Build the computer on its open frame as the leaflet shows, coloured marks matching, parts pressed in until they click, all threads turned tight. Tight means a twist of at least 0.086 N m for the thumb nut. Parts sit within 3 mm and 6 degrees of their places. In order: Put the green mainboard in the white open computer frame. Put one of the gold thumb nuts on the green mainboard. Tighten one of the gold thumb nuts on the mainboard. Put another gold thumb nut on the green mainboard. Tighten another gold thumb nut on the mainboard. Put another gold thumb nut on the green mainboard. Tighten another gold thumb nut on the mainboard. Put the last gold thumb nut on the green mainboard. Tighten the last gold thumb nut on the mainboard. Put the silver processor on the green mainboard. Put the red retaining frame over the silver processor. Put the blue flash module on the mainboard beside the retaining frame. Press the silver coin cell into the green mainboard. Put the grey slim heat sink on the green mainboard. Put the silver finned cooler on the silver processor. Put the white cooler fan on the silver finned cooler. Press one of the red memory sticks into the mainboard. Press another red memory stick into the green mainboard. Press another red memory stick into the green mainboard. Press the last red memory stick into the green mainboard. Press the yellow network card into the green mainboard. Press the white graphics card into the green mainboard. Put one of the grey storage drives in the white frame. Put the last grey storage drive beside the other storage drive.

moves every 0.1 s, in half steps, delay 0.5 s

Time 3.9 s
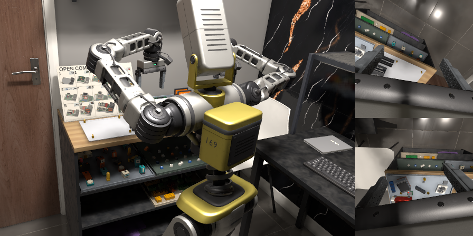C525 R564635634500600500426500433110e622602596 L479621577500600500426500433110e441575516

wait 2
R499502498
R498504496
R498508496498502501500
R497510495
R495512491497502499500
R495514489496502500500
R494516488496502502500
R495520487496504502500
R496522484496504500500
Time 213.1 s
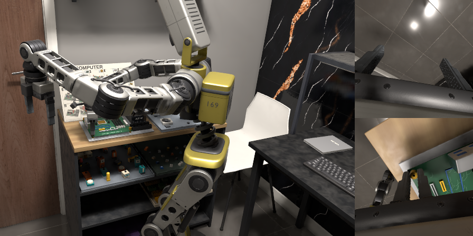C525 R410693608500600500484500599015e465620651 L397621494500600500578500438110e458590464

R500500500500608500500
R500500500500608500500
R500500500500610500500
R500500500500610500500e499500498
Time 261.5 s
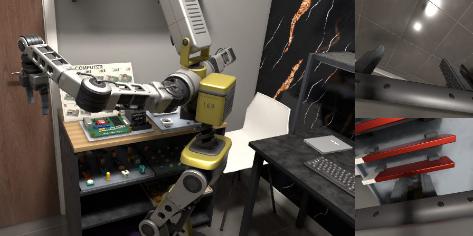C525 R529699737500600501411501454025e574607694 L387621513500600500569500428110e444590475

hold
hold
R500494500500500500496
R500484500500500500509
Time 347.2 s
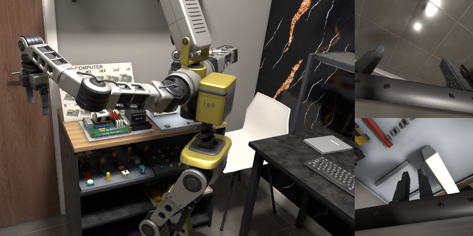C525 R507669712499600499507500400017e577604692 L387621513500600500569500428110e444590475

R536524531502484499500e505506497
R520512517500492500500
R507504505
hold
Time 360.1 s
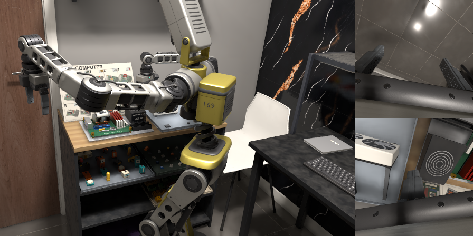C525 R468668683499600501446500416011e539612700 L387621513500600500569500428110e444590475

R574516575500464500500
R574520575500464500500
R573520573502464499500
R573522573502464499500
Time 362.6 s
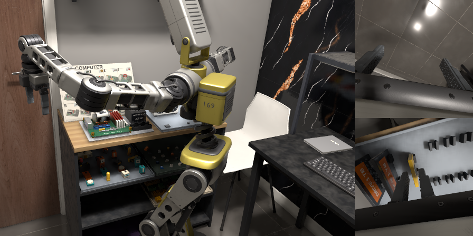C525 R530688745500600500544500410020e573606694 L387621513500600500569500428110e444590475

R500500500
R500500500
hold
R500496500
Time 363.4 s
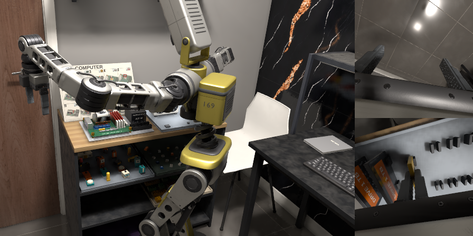C525 R530692745500600500544500410006e572607695 L387621513500600500569500428110e444590475

R469468457
R459482442e512500494
R454492436e508502498
R455496438e501502502
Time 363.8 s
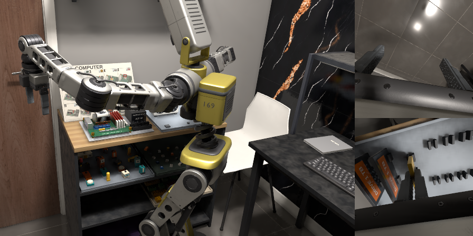C525 R529686744500600500544500410006e573606694 L387621513500600500569500428110e444590475

R463498449e496502502
R475502464
R486500480
R495500494
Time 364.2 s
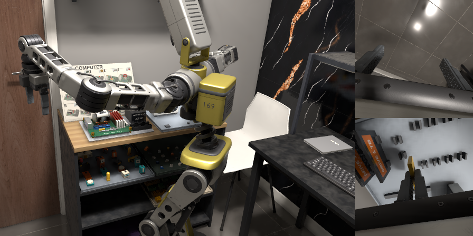C525 R522680733500600500544500410006e577604692 L387621513500600500569500428110e444590475

hold
hold
B500500501
B500500511
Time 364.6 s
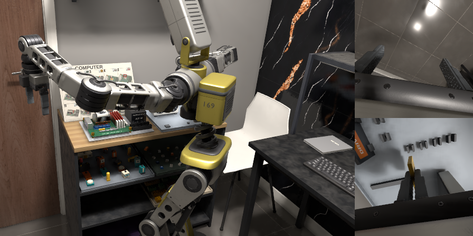C525 R515680724501600500544500410006e576605692 L387621513500600500569500428110e444590475

B500500528
R497498499 L501500497 B500500542
B500500544
B500500535
B500500518
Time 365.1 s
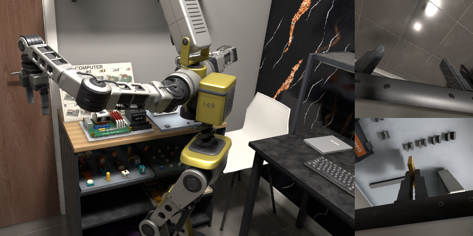C525 R514680723500600500544500410006e576605693 L387621513500600500569500428110e444590475

R503502501 L499500503
hold
hold
hold
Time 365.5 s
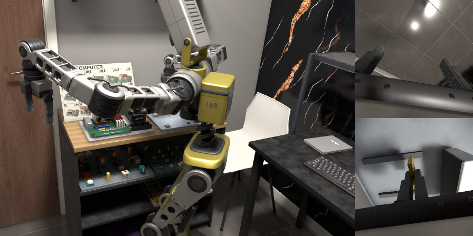C525 R497680720501600500554500416006e562605697 L394621497500600500576500436110e455590466

hold
R500508500e500508500 L500508500e500508500
R500522500e500522500 L500520500e500522500
R500530500e500532500 L500530500e500532500
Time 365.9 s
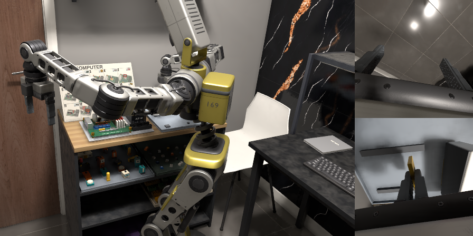C525 R493680719500600500556500417006e559605698 L397621494500600500578500438110e458590464

R500528500e500530500 L500528500e500530500
R500516500e500518500 L500516500
hold
hold
hold
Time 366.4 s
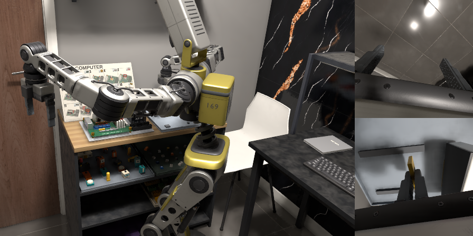C525 R493682719500600500556500417006e559607698 L397623494500600500578500438110e458592464

L500502500
hold
R491490487
R476474470500502500500
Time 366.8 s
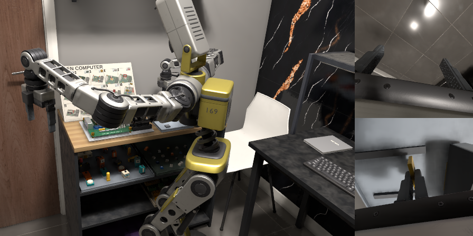C525 R493686719500600500557500417006e559611698 L397627494500600500578500438110e458596464

R460458453
R451448440500502500500
R445444432500502500500
R443444428500504500500
R439448425
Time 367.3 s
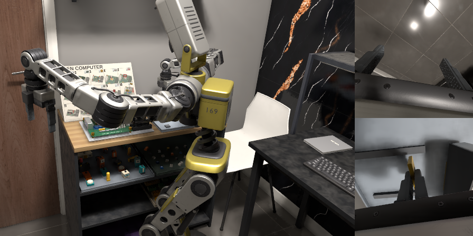C525 R492685718500600500556500417006e559611698 L397627494500600500578500438110e458596464

R439454424497502499500
R436468423497504499500
R434484419500504500500
R433500417
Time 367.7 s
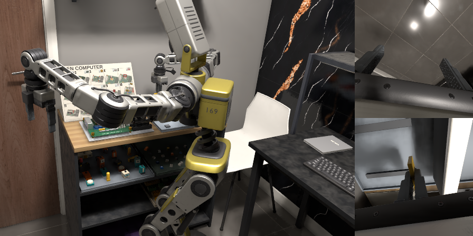C525 R482674706500600501555500417006e554612699 L397627494500600500578500438110e458596464

R433510417500502500500e412508495
R433514417498504501500
R432514416499504503500
R433516417500504500500
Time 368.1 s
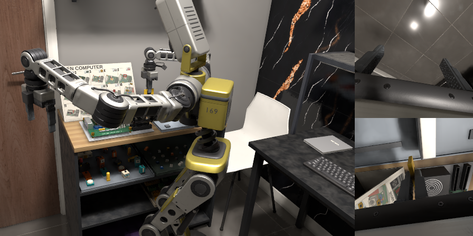C525 R469665689501600500553500415006e539614702 L397627494500600500578500438110e458596464

R433514417500504500500
R433514417
R433516417499502503500
R433520417501504502500
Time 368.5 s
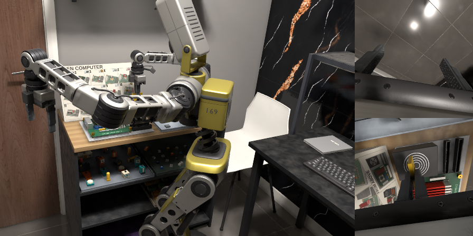C525 R454666670501600500551500414006e519617700 L397627494500600500578500438110e458597464

R435524416500504500500
R438532422
R442540431499502503500e443516437
R455542447499502503500e458512448
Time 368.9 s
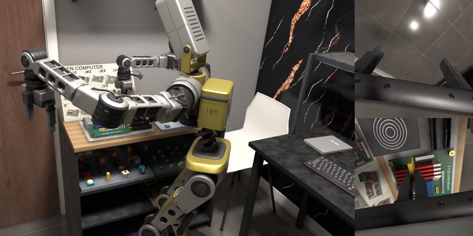C525 R439669652501600500548500412006e498620692 L397627494500600500578500438110e458596464

R470540464
R484526481
R495508494500502500500
R500500500
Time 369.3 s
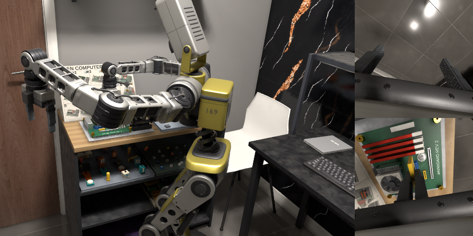C525 R425675633501600500546500411006e481624678 L397627494500600500578500438110e458596464

hold
R500500500
R500506500
R497514499
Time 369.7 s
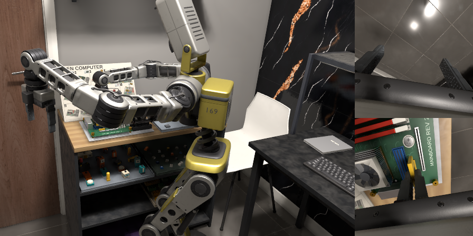C525 R418683624500600500545500411006e474626669 L397627494500600500578500438110e458596464

R497516499501498502500
R500512500
R500510500
R500510500
R498510501
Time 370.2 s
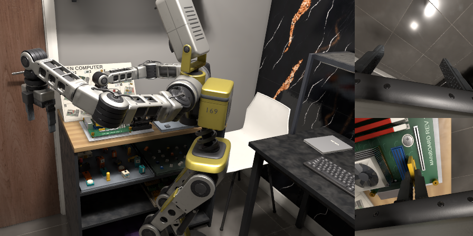C525 R418683624500600500545500410006e474627669 L397627494500600500578500438110e458596464

R498512501
R498514501
hold
hold
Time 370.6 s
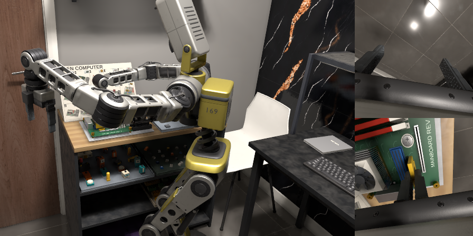C525 R418686624500600501545501411006e474628669 L397627494500600500578500438110e458596464

R498514501
R498518501
R498522501
R498522501
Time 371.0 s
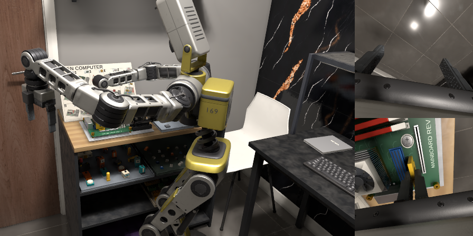C525 R418687624500600500545500411006e474629668 L397627494500600500578500438110e458596464

R498524501
R498526501
hold
hold
R498520501
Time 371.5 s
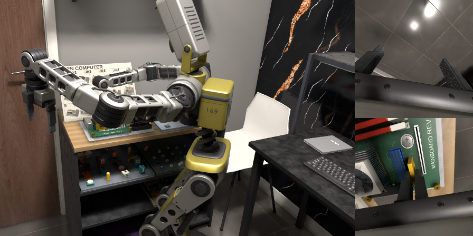C525 R418688624500600500545500411006e474629668 L397627493500600500578500438110e458596464

R498512501
R498506501
R498500501
R498498501
R498496501
hold
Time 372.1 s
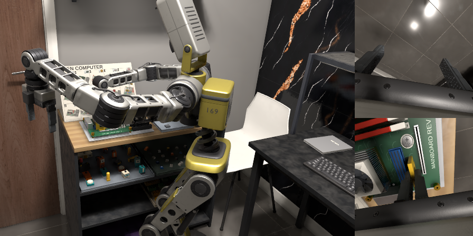C525 R418688624500600501545501411006e474629668 L397627493500600500578500438110e458596464

hold
R498496501500500500510
R498496501500500500507
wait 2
R503488501
R505464502
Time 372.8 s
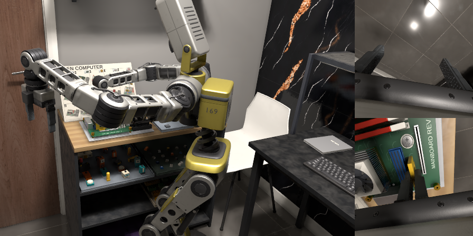C525 R418688624500600500545500411006e474629668 L397627494500600500578500438110e458596464

R514450511
R527454522
R543464536e536478549
R560476552
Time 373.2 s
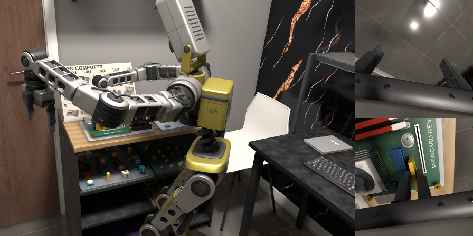C525 R417687624500600500545500411013e474629668 L397627494500600500578500438110e458596464

R573484564
R578488566
R579490567
R579492567500500500500
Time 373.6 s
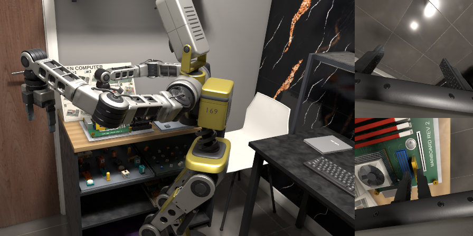C525 R421678627500600500545500411013e476625672 L397627493500600500578500438110e458596464

R579490567500500500509
R579490567
R579490567499500498507
R579490567
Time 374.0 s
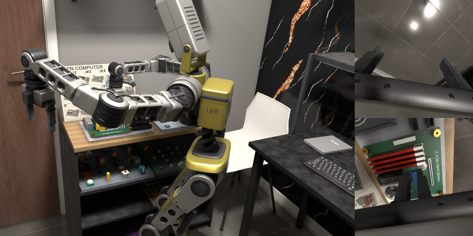C525 R436674640500600500545500411013e490623687 L397627494500600500578500438110e458596464

R579490567501500497508
R578490566
R578490566500500500508
R579492567
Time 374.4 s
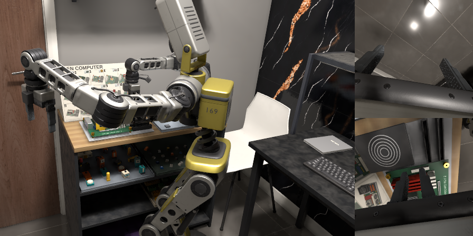C525 R453671655499600500545501411022e511620698 L397627494500600500578500438110e458596464

R579494567
R579496567
R578498566e588480466
R576502565e578486463
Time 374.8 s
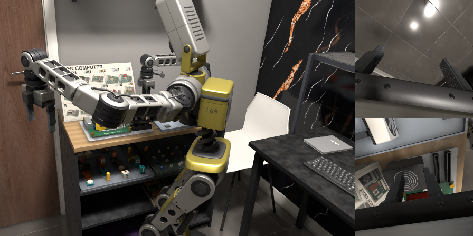C525 R470669670500600500545500411037e535616702 L397627494500600500578500438110e458596464

R564506555e561490466
R550506540e543490474
R529504526
R513502512
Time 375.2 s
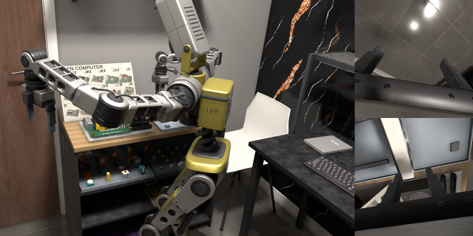C525 R486668683499600500545501411045e559610697 L397627494500600500578500438110e458596464

hold
hold
R481508489
R463516481499502498500
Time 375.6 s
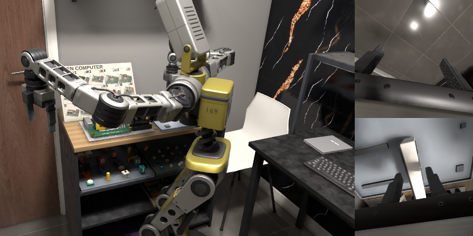C525 R502668697499600500545500411045e574607690 L397627494500600500578500438110e458596464

R457520477501502497500
R458522479
R471526483
R487532493
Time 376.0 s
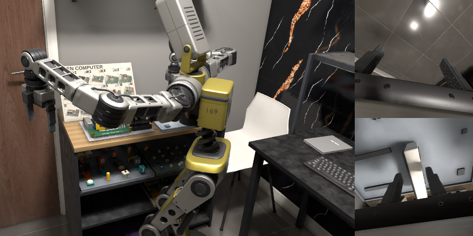C525 R503668698499600500545500411045e575606689 L397627494500600500578500438110e458596464

R497534499
R498530501
R500518500
hold
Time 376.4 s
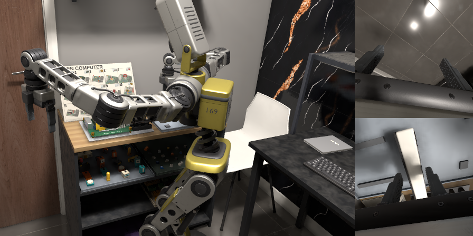C525 R495673694501600501545500411045e566608695 L397627494500600500578500438110e458596464

hold
R500498500500500500460
R500500500500500500460
R500500500500500500460
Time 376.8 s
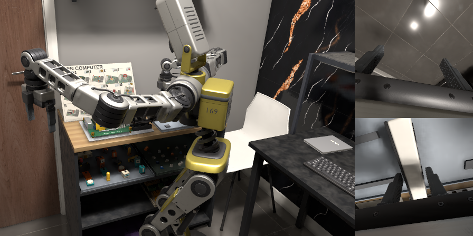C525 R493680693501600500545500410045e563609696 L397627494500600500578500438110e458596464

hold
R500498500
R500486500
R500472500
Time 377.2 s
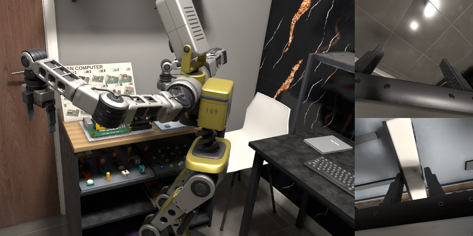C525 R493680693501600501545500410032e563609696 L397627494500600500578500438110e458596464

R500466500
R500470500
R500480500
hold
hold
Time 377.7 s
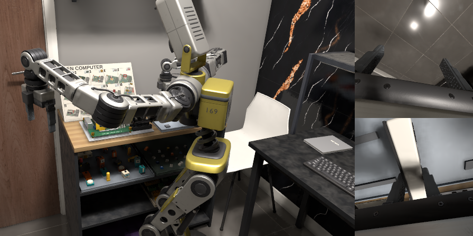C525 R493679693501600500545500410032e563609696 L397627494500600500578500438110e458596464

hold
R486482485
R470464468
R455450451
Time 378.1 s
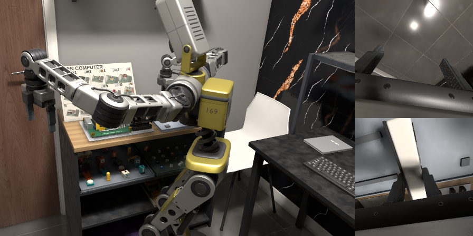C525 R493674693500600500545500410032e565609695 L397627494500600500578500438110e458596464

R448442441
R440446434
R435456430
R433472426e395510515
R431486423e390508504
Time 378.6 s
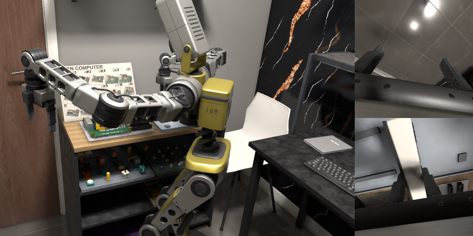C525 R491671691500600500544500410032e561609697 L397627494500600500578500438110e458596464

R429494422e388506496
R429498422
R429498422
R429498422
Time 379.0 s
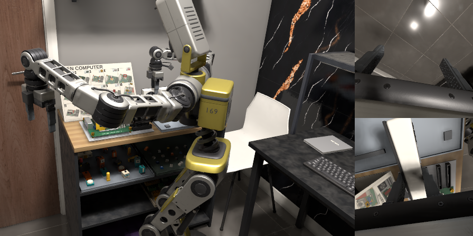C525 R477659675501600501544500410032e544613701 L397627494500600500578500438110e458596464

R429498422
R431498421
R431498421
R430500424
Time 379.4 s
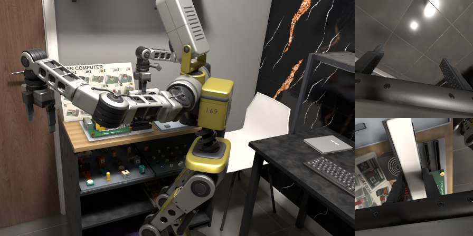C525 R462657658501600501544500410032e519615700 L397627494500600500578500438110e458596464

R434506428
R440514436e442500444
R456530453e460504457
R471546470
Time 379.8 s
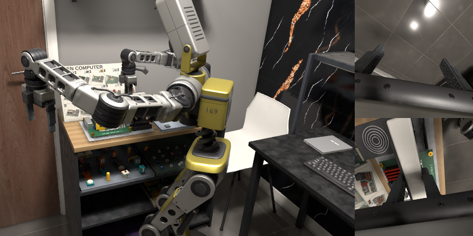C525 R448658643501600501544500410032e495616691 L397627494500600500578500438110e458596464

R486552485
R495544494498500501500
R500524500
R500506500
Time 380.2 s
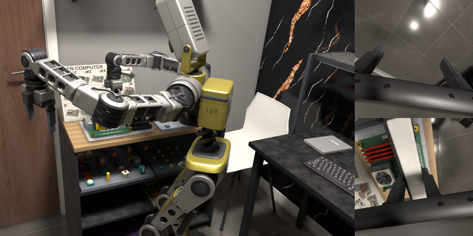C525 R432660624501600501544500410032e479617677 L397627494500600500578500438110e458596464

hold
hold
R501504502
R501512502
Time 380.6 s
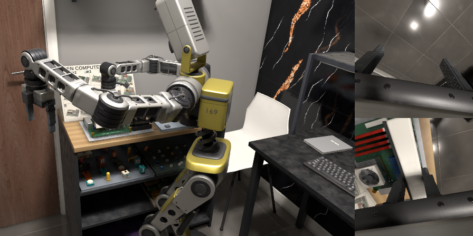C525 R428669620500600500544500410032e476621673 L397627494500600500578500438110e458597464

R503514501
R503510501
R500508500
R500506500
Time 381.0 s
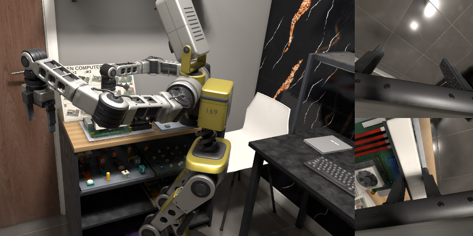C525 R428671620500600500544500410032e476622673 L397627494500600500578500438110e458597464

R500506500
R500508500
R500504500
hold
